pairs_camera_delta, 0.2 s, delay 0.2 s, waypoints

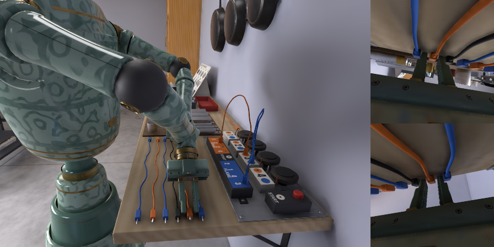R 11 212 515, 6 86 -51, 99 0 11, 21. L -31 65 920, -10 31 95, -99 1 -11, 21. Base. Camera 1214, 3 -94 -34

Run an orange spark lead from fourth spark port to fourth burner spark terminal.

R: position x=+0 y=-5 z=-1 rotation rx=+0.7 ry=+0.3 rz=-0.3 grip=-21 | L: position x=+0 y=-3 z=-2 rotation rx=-0.7 ry=+0.3 rz=-0.2 grip=-21 | base forward=+0 left=+0 turn_left=+0.0
